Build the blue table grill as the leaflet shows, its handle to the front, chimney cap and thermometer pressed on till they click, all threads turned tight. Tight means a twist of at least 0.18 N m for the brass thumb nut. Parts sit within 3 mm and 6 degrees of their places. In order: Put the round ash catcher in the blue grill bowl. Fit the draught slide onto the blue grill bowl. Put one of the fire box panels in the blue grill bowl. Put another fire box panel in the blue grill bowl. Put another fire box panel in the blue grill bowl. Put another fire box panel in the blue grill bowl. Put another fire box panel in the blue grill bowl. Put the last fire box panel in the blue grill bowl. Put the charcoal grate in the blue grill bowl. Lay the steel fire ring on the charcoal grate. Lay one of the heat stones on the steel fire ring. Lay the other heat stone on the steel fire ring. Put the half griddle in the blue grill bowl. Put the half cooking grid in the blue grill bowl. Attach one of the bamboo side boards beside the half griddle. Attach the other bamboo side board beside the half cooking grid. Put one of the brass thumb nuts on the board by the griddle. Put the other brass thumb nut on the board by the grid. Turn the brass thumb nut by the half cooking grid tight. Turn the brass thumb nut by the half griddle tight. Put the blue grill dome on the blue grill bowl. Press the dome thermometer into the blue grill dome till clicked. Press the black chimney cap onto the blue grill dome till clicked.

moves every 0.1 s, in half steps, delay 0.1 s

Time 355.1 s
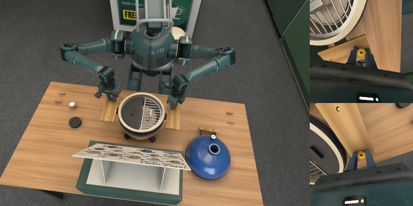C556 R452732408500600500407500536023e394687455 L541732401500600500570500571023e603670442

R502500501501574498500e501486505 L500502500498614499500
R502500501499574497500 L498502499498614499500
R502500501498574499500 L498500499498616499500
R500500500501574498500 L498500499500616500500e505520491
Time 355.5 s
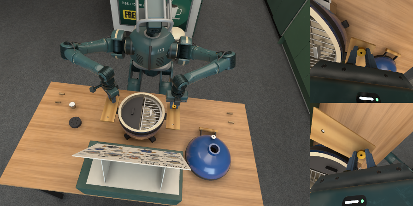C556 R452732408500600499441501581023e394685456 L541732401500600500600500492023e605675440

R500500500501574498500 L498500499500616500500
R500500500501574498500 L498500499498616499500
R500500500500574500500 L498500499498616499500e501514494
R500500500500576500500e504484505 L496500500498616499500
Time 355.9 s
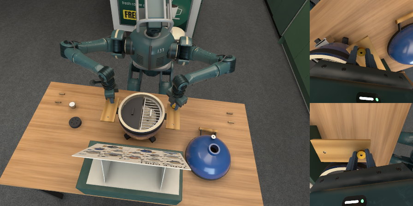C556 R452732408500600500493500600023e394684456 L542732401500600500558500419023e606679439

R500500500501574498500 L496500500500616500500
R500500500501572498500 L497502501500614500500
R500500500500574500500 L497502501498616499500
R500500500500574500500 L497502501498614499500e500512496
